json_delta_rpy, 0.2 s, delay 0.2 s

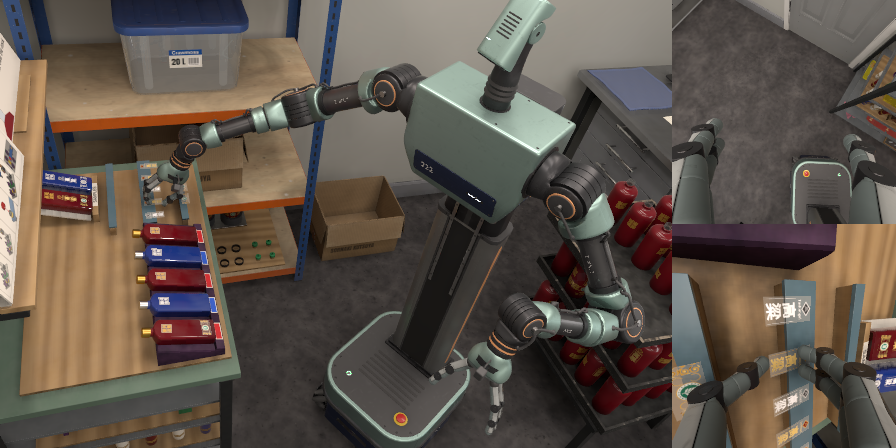R 454 -725 52, 40 -24 -88, 76 -45 47, 30, tips 0 -24 145, 12 23 147, -12 23 147. L 421 309 212, 43 0 -90, 0 -100 0, 126, tips 0 75 145, 12 -74 147, -12 -74 147. Base. Camera 1157 427 1331, -58 -41 -71, -67 73 13

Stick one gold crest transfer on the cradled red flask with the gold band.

{"right": {"position": {"x": 0.1, "y": 0.3, "z": 0.8}}}
